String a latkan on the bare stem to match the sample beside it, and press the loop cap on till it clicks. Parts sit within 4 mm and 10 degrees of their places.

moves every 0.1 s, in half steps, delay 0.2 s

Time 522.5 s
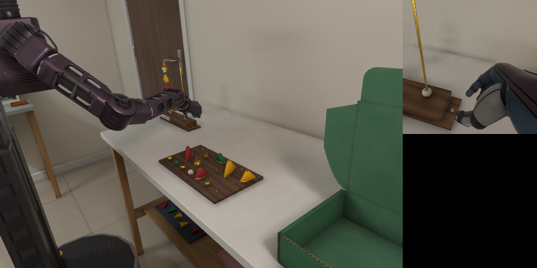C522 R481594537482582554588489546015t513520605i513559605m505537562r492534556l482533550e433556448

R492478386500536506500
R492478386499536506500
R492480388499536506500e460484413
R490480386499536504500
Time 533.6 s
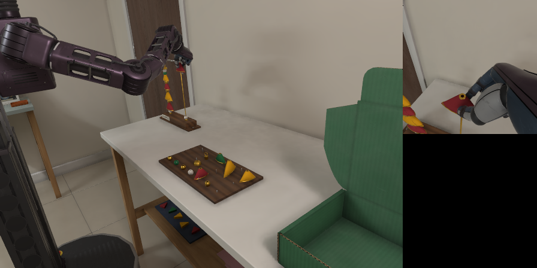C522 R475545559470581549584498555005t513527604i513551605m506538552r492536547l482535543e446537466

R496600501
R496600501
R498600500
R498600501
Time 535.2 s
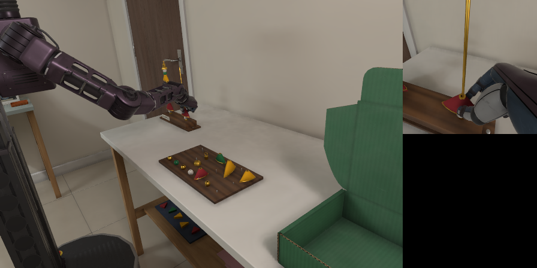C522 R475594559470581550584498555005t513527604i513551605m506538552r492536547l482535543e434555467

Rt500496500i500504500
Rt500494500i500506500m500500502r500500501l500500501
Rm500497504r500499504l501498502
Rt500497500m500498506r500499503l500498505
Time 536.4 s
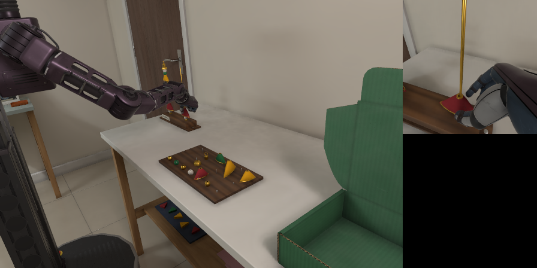C522 R476593558470581550584498555015t513520605i513559606m506536562r492534555l482533548e435554466

R512490406500494500500l501500501
R497500398500490500500l501500501
R486508393498488500500
R480512392498488501500
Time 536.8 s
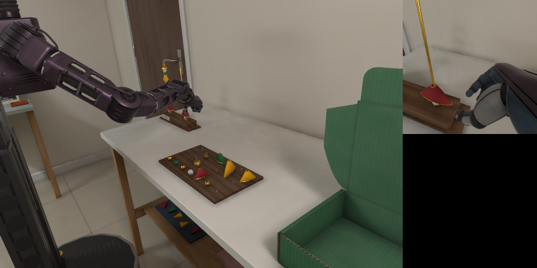C522 R481590543469582549583497556014t513521605i513559606m506537562r492534556l482533549e436553453

R478514393500488502500
R478516393500488502500
R478516391500488502500e479478414
R480514392500488502500
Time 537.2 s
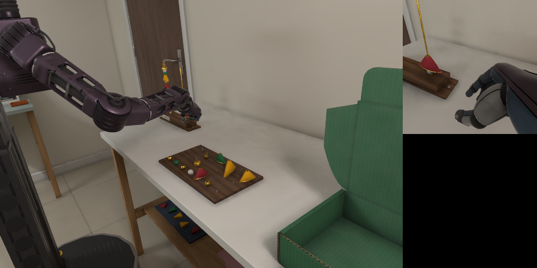C522 R478593521466582546578498562014t513521605i513559606m506537563r492534556l482533550e433552433

R480514392500488502500
R480514394498488501500
R480514394498488501500
R479514396500488502500
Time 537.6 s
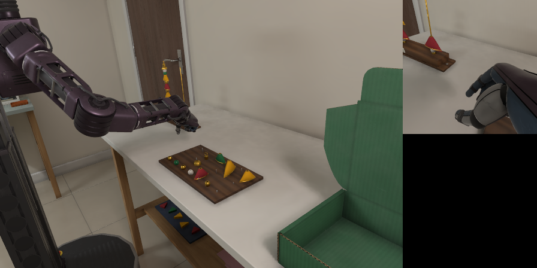C522 R474596498462582543573499568014t513521605i513559606m506537563r492534556l482533550e428548417

R482512402500488500500
R484510419500490500500
R488508443
R494504467498496501500
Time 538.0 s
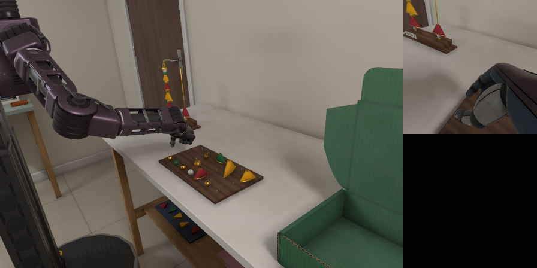C522 R470599475458582539567499574014t513521605i513559606m506537563r492534556l482533550e421543404

R497502487
hold
hold
hold
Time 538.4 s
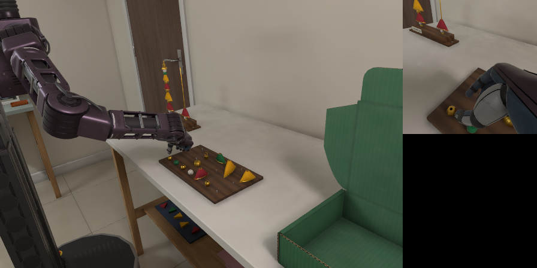C522 R468600468456582537565500576014t513521605i513559606m506537563r492534556l482533550e420542403

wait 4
R492508506
R484518513
R479528519
R476534521
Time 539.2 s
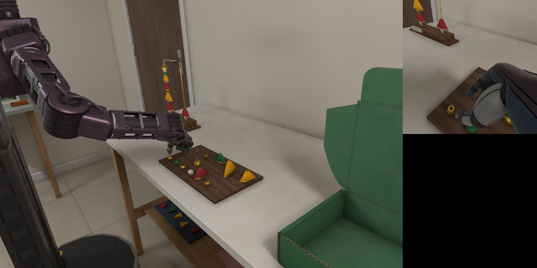C522 R468600469456582537565500576014t513521605i513559606m506537563r492534556l482533550e420542403

R481534516
R490528508
R495516505
hold
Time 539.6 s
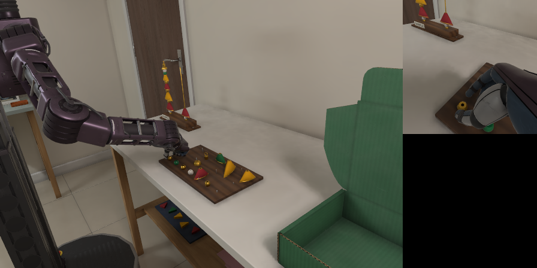C522 R464607472456582537565500576014t513521605i513559606m506537563r492534556l482533550e418547405

hold
Rt499505500i500494500
hold
Rt499506500i500493500
Rt499506500i500493500
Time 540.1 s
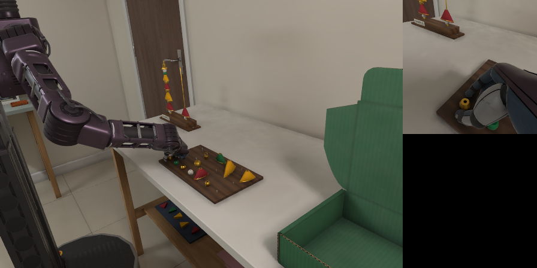C522 R464608472456582537565500576014t513521605i513558606m506537563r492534556l482533550e418547405

Rt500506500i501493500
Rt499507499i500497499
Rt500506498i501494498
Rt500511496i502489496m500500498r500500498l500500499
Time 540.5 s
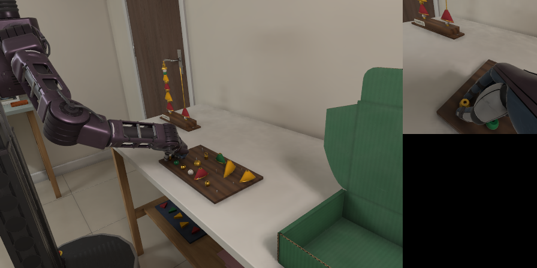C522 R464608472456582537565500576006t513525606i513551606m506537563r492534556l482533550e418547405

Rt501516495i503485495m500500497l500500498
Rt500512496i502488496r500500497
Rt500508498i501492498m500500497l500500498
Rm500500497r500500498l500500498
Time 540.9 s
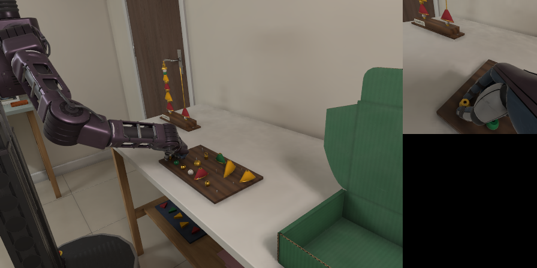C522 R464609472456582537565500576005t514526605i514550606m506537561r492534554l482533549e418547405

Rr500500498
Rm500500497r500500498l500501498
hold
hold
Rt500509498r500501499
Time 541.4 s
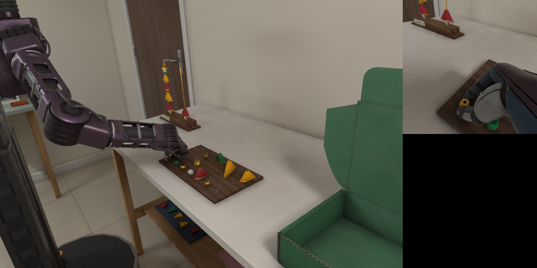C522 R464608472456582537565500576005t513526605i514550606m506537556r492534551l482534546e418547405

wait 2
R500482502i501491497
R499464504i501492497r500501499
R501438513
R503424528500502500500
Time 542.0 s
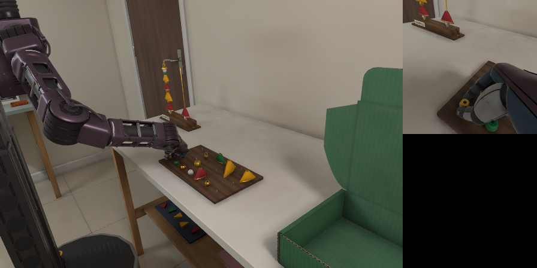C522 R464606473456582537565500576005t513526605i513550606m506537555r492535550l482534545e418546405

R509420554500506500500i501491497
R512426575500508500500t501511497i501490497l500500499
R513430586502508500500t501512496i501489496m500501499r499500499e537488526
R514430588502508500500t501514496i502487496m500501498l500501499e539494535
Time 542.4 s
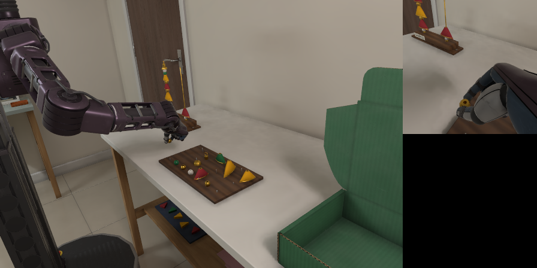C522 R465592480457582538567500574005t513526605i513550606m506537555r492536549l482534545e421540402

R514430588500508500500t501515495i502486495r500501498l500501499
R512430590500508500500t501510497i502490497
R512432590500508500500t501508498i501492498r500500499
R513432588500508500500m500499501r500499501l501499501
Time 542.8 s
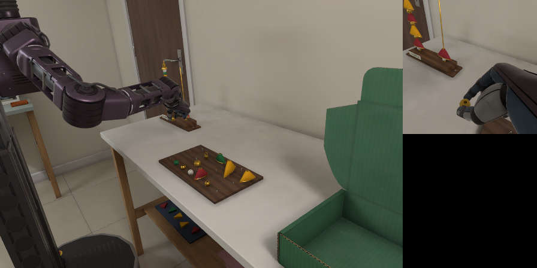C522 R469576500459582541571501570005t513527605i513550606m506538554r492536547l482535543e431539412

R513432588500508498500i501491497
R514430588502508499500
R514432590502508500500
R513432588500508500500
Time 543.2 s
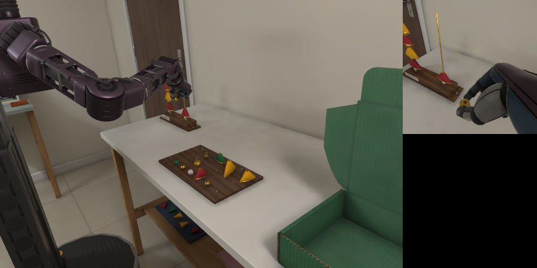C522 R471564515462582543574500567005t514526605i513550606m506537554r492535548l482534544e437540421

R513432588500508500500
R512430590500508498500
R512434590500510498500
R512440590500510498500t500510497i501491497
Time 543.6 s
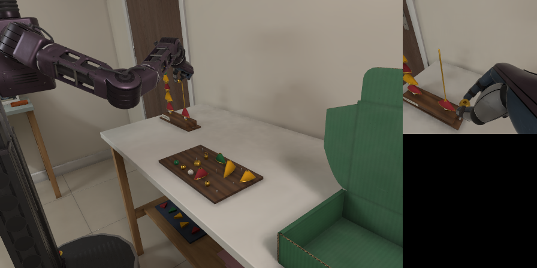C522 R475551533463582545578501563005t514526605i513550606m506537555r492535548l482534544e445538438

R510458589500508500500t501511497i502489497
R511474585500506500500t501513496i502488496m500501499r500501499l500501499
R509490570500506498500t501514496i502486495
R506498549500504498500t501515495i503485494
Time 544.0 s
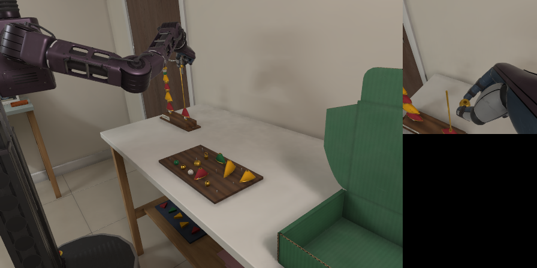C522 R478540553466582547582501558005t514526605i513550606m506537554r492535548l482534544e449530462

R502500523t501516495m500500499
R498500508t501514496i502487495
Rt500509497i500491497
Rt501508498i500492498m500500501
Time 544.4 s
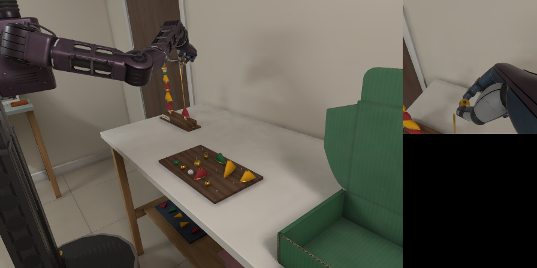C522 R479540560467582547583500556005t513526605i515549606m506538553r492536548l482535543e449529468

Rr500499501l500499501
Rm500499502
hold
R496498499
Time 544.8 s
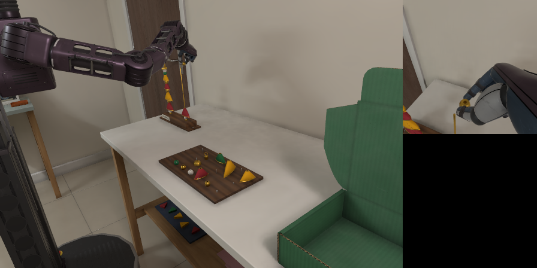C522 R479540560467582548583500556005t514526605i513550606m506538554r492536548l482534544e449529468

hold
hold
hold
R487498503500500498500
R476500504503500495500
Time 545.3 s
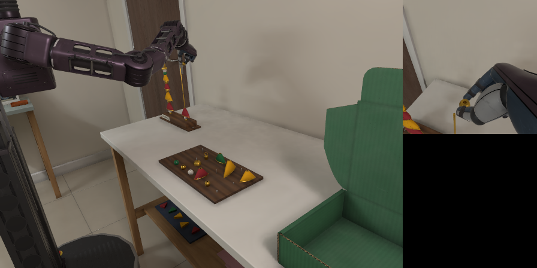C522 R479540560467582548583500556005t514526605i513550606m506537555r492535549l482534544e449529468

R472502503503500495500
R477506502503500497500
hold
R494502500
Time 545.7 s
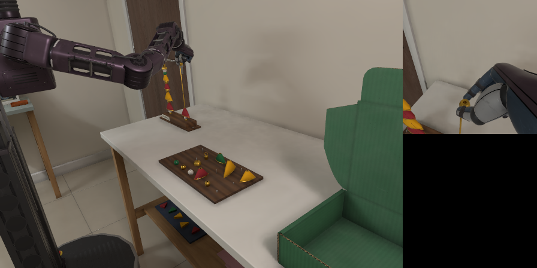C522 R476540560470582549583497556005t514526605i513550606m506537555r492535549l482534544e448531466

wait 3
R498498501
R500500502
R498504501
R498510501
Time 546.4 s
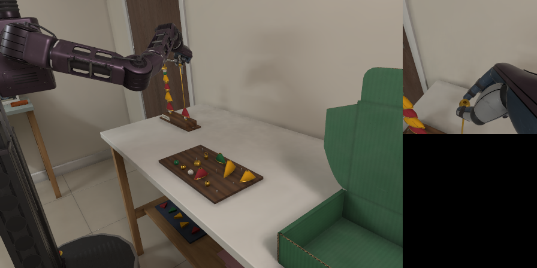C522 R475541560470582549583497556005t514526605i513550606m506537555r492535549l482534544e448532466

R498520501
R498534501
R496558501500500498500
R496578501
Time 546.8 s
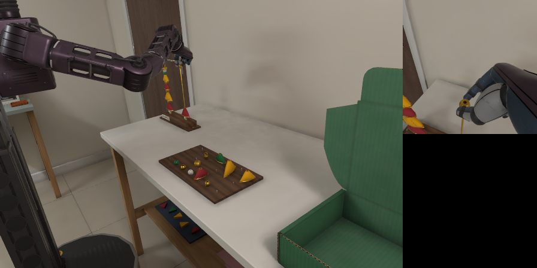C522 R475543560470582549583497556005t514526605i513550606m506537555r492535549l482534544e448533466

R498592501e482538491
R498598501e481538493
R498602501
R496600501
